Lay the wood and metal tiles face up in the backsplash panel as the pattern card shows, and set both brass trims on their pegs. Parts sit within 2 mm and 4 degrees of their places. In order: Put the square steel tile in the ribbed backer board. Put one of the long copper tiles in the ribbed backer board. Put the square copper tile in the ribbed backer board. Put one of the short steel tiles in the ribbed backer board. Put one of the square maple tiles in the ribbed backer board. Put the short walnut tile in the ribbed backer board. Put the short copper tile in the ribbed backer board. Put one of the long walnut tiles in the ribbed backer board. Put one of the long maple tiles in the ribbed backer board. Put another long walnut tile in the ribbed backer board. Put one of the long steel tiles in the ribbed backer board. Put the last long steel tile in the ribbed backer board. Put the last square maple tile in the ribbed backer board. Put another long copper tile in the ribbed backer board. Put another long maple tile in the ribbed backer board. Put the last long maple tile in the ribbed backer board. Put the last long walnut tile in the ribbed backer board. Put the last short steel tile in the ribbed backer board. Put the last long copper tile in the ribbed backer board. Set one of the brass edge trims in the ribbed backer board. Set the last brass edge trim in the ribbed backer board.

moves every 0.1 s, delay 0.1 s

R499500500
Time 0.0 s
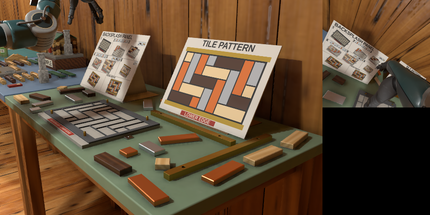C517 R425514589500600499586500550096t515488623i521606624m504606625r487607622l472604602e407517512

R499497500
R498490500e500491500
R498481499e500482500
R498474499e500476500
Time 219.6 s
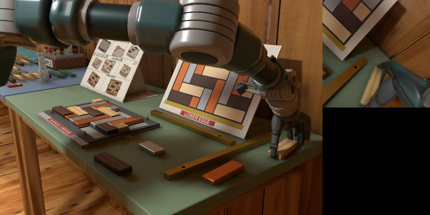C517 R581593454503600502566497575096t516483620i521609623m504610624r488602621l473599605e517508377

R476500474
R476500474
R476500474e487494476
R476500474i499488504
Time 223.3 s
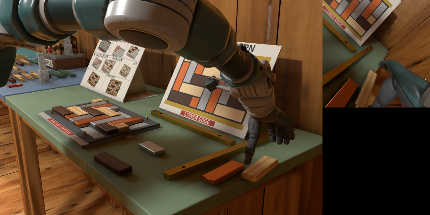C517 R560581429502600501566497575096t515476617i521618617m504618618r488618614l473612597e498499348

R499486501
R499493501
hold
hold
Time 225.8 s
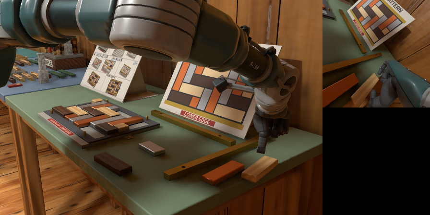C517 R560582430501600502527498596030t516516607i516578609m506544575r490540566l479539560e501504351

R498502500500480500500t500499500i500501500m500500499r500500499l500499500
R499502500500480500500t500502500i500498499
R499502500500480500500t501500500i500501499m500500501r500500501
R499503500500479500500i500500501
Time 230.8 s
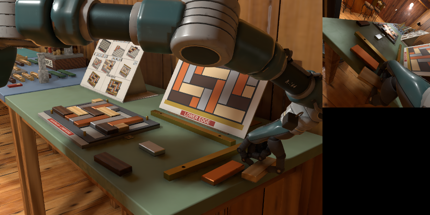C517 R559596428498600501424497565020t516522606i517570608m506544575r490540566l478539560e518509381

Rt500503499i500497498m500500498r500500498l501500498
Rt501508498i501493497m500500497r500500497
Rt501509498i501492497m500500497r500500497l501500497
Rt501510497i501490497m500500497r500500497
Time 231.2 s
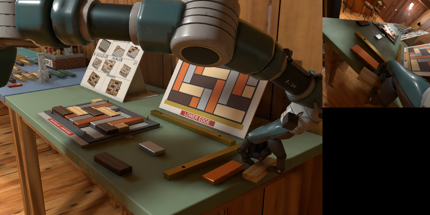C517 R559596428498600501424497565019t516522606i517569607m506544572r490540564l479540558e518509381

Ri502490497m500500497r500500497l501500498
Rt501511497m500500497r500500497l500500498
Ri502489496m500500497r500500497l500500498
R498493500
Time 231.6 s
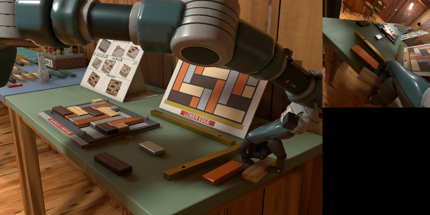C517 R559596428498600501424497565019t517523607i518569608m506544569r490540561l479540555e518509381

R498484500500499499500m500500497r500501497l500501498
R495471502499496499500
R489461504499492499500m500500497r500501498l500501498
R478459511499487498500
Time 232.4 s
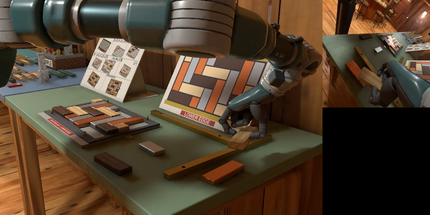C517 R545576436502600499411503545019t517523607i517569608m506545563r490542557l478542551e515506371

R447499527499484498500
R447499527499483498500
R446500528499483498500
R446499528500484498500
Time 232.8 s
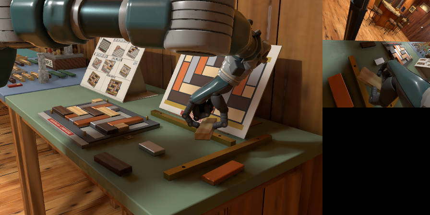C517 R524576447506600498403507523019t517523607i517569608m506545563r490542556l478542551e516506375

R447499527500484497500
R447499526500484497500
R447500527500484498500
R447500527501484498500
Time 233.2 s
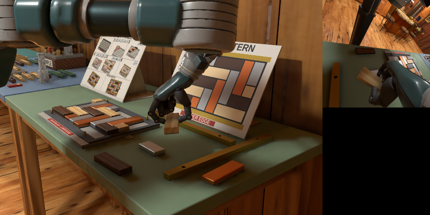C517 R505576457511599499401511503019t517523607i517569608m506545563r490542556l478542551e519506382

R447499527501484497500
R447499527501484497500
R447499527501484497500
R447500526501484498500
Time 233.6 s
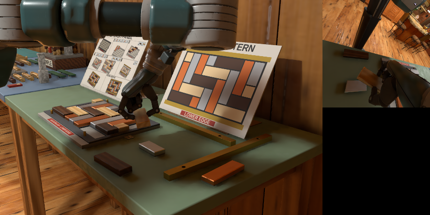C517 R481576470515599503404515478019t517523607i517569608m506545563r490542556l478542551e523508406

R447500526501484498500
R448501527501484498500
R448502527501484497500
R453508524502485497500
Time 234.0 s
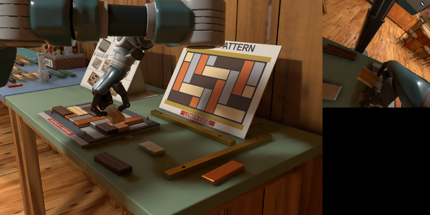C517 R460576481517598508412518457019t517523607i517569608m506545563r490542556l478542551e519511431

R461516519502486498500
R473520512501489499500
R486518506501493499500e488471529
R494514502501496500500e493468518
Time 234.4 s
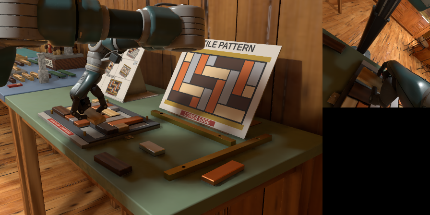C517 R446583488518598512421521442019t517523607i517569608m506545563r490542556l478542551e512511447

R499508501
hold
R500501499
hold
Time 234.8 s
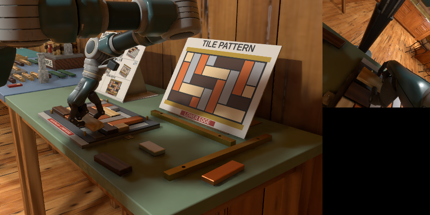C517 R446586488517598513423522440019t517523607i517569608m506545563r490542556l478542551e512507449

hold
hold
hold
R499500500
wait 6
R499504499500500499500
R499508499500501498500
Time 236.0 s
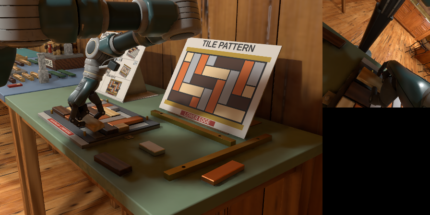C517 R446586488517598513423522440019t517523607i517569608m506545563r490542556l478542551e511507449

R499511499
R499510500
R499509500
R499507500
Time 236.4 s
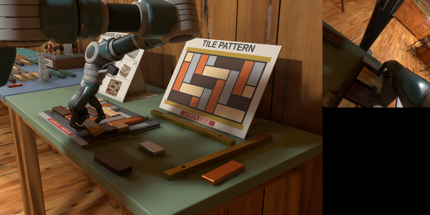C517 R446591488519597513423523441019t517523607i517569608m506545563r490542556l478542551e511509450

R499504500
R499503499t501508497i501493498
Rt500503499i500497500
R499502499t500499500i500501500
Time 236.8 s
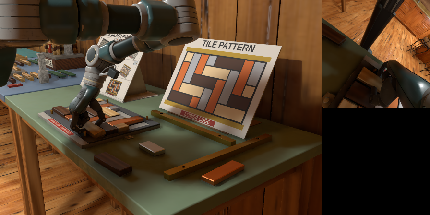C517 R446592488519597513423523441019t517522607i518569607m506545563r490542556l478542551e511510450

Ri500502500
Rt500498500i500503500
Rt500497500i500503500
Rt498496500i499503500
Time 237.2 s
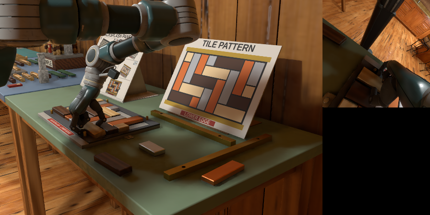C517 R446592488519597513423523441022t517521607i517571607m506545563r490542556l478542551e511510450

Rt498496500
R499500500
Rt500497500i500501500
hold
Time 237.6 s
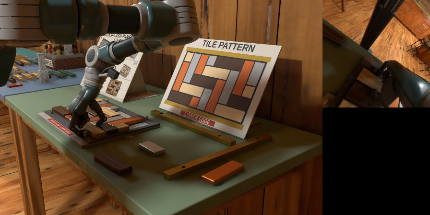C517 R446592488519597513423523441027t515517607i517574607m506545563r490542556l478542551e511510450

hold
Rt501499500
R499499500
R499491499t501499501
R500481497t501498501i500502500m500499503r500499502l500499501
R504473488499499502500t500501500m500500506r501497503l501498505
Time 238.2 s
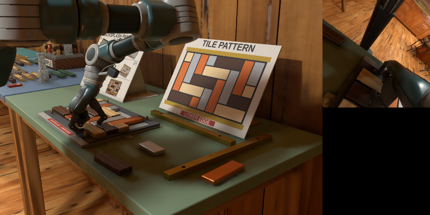C517 R446590488519597513423523441029t516516607i517574607m506545563r490542556l478542551e511509450

R509472476498498504500m500500506r500498506l500499504e514486474
R515479464497498505500t500502499m500500506r500499504l501498504e518489462
R518488457496498505500m500499505r500500503l500499504e518495455
R520495453495498505500i499501500m500499504r500500502l501499504e517502449
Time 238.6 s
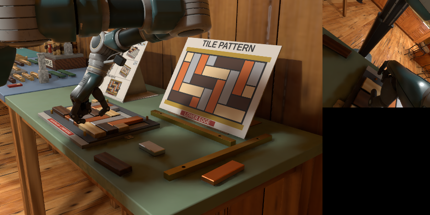C517 R452580475513599510423516438028t516517607i517576607m506544572r490540562l478539556e518504435

R521498452496498505500r500500502e513503447
R521500452496497504500r500500502e511502443
R520500452496497504500m500500501r500500502e506502444
R520502452495498504500r500500502e502504443
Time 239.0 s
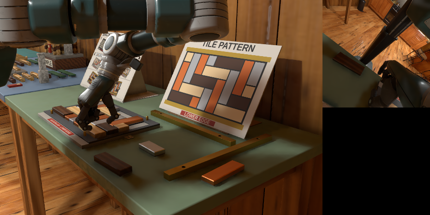C517 R461580456506600505425508435028t516517607i516577607m506543574r490540565l479539559e522505412

R520505454495498505500e499503444
R518510460496498504500
R514514468497498503500
R508516480497499502500
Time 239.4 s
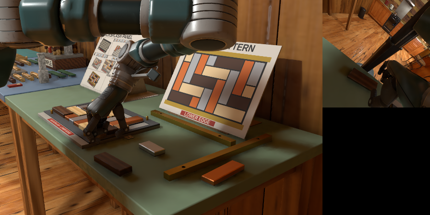C517 R469583439499600500426500433028t516517607i516577607m506543574r490540566l479539559e521507393

R503515491498499501500
R500510497
R500506499
hold
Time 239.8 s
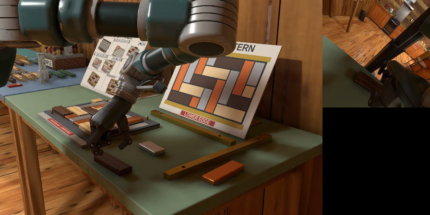C517 R470588436498600498427498432028t516517607i516577607m506543574r490540566l479539559e521508392

hold
hold
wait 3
R498506501
R499512501
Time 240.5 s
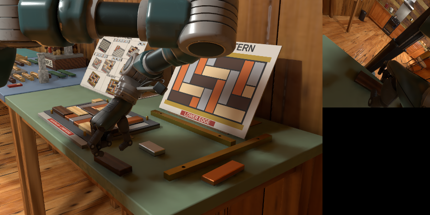C517 R470589436498600498427498432028t516517607i516577607m506543574r490540566l479539559e521508393

R499516501499500500500
R499515500
R499512500
R499507499
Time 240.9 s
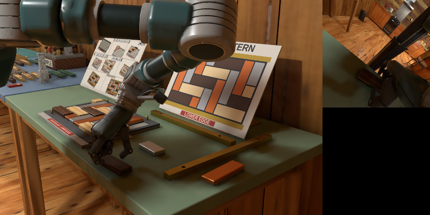C517 R470595437498600497427497432028t516517607i516577607m506543574r490540566l479539559e522510396

R499504499
hold
R499501500
hold
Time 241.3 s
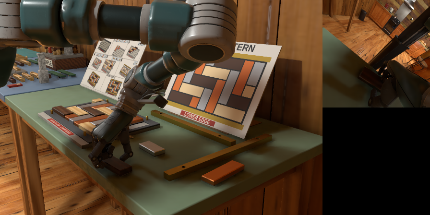C517 R470596437498600498427497432028t516517607i516577607m506543574r490540566l479539559e522510396

Rt500506499i500495500
hold
Rt500504500i500495500
Rt500502500i500495500
Ri501495500
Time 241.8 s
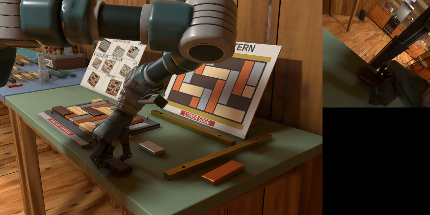C517 R470596437498600498427497432020t516522606i517571608m506543574r490540566l479539559e522510396

Rt500498500i500499500
Rt500502499i500496498m500500498r500501498l500501499
Rt500507498i501493497m500500497r500500497l500500497
Rt501509498i502492497m500500497r500500497l501500497
Rt501510497i502490496m500500497r500500497l501501497
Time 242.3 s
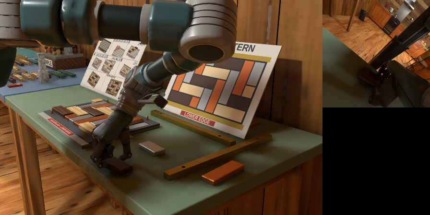C517 R470596437498600498427497432019t516522606i517569607m506543572r490540563l479539557e522510396

Rt501510497m500500497r500500497l501501498
Rm500500497r500500497l500500498
Rt501510497m500500497r500500497l500500498
R498494500
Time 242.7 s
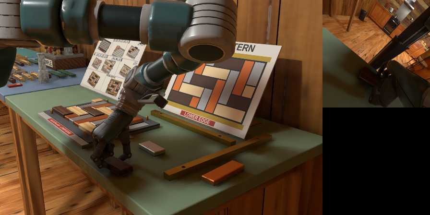C517 R470596437498600498427497432018t517523606i518569607m506543568r490540560l479540554e522510396

R498484500m500500497r500501498l500501498
R499472503500501501500
R499462509499501502500m500500497r500501498l500501498e500488495
R498460522498501502500
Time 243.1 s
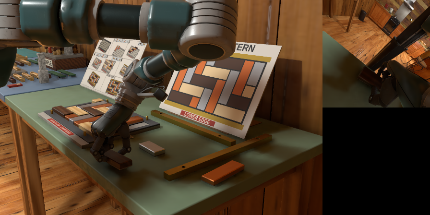C517 R470589437497600498426496433018t517523607i518569607m506543565r490541558l479541552e521508394

R497466538498501502500
R497478550498501502500i501489497m500501499r499501499l500501500
R497490556498501502500
R497497557498501502500e498499557
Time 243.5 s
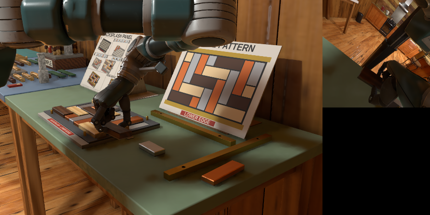C517 R469577453494600495425492434019t517523607i517569608m506544563r490542556l478542551e523505410

R497499557498502502500e494499555
R497499557498502502500e491500553
R497500557498501503500e487504552
R497500558499501503500
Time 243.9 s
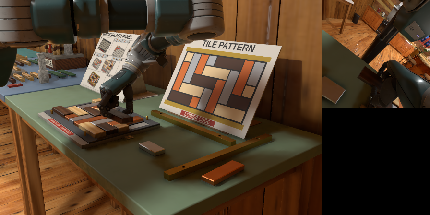C517 R468576474492599491424488436019t517523607i517569608m506544563r490542556l478542551e520505428

R497500558499501502500
R497500557499501502500e476507550
R497500557499502502500e472507550
R498501557499502502500e467509550
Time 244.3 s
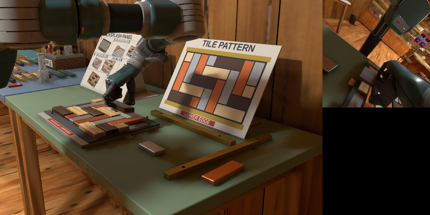C517 R467577500487598488424482437019t517523607i517569608m506544563r490542556l478542551e509508453

R498504557499501502500
R498508552499501501500
R498515543499501501500
R498519528
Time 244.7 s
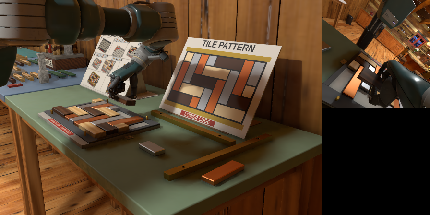C517 R466579523483598486423478440019t517523607i517569608m506544563r490542556l478542551e492515472

R499519514500500500500
R500515504
R500510500
R499504500
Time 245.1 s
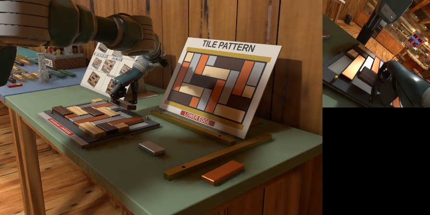C517 R466586529482597485424477440019t517523607i517569608m506544563r490542556l478542551e483521477

R498501499
hold
hold
hold
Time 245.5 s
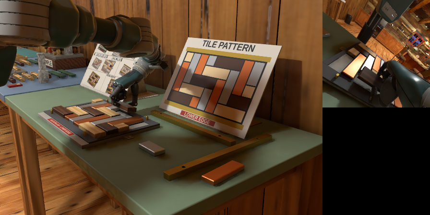C517 R466587529482597485424477440019t517523607i517569608m506544563r490542556l478542551e483521477

hold
hold
R498499498
hold
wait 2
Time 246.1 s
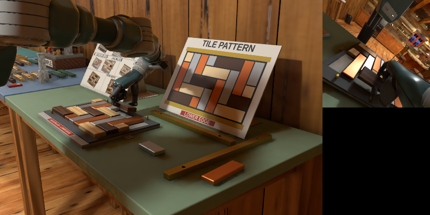C517 R466587529482597486423477440019t517523607i517569608m506544563r490542556l478542551e483521477

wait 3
R499503499
R499507499
R499510498500500501500
R499509498
R499508499
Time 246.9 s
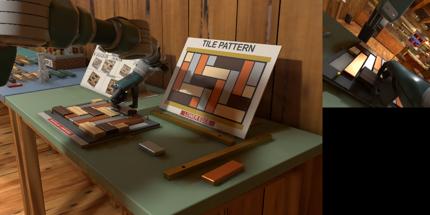C517 R466590529481597485424476440019t517523607i517569608m506544563r490542556l478542551e481524478

R498506499
R498504498500500499500
Rt500508497i502492497r500501500
Rt500503499i501497499
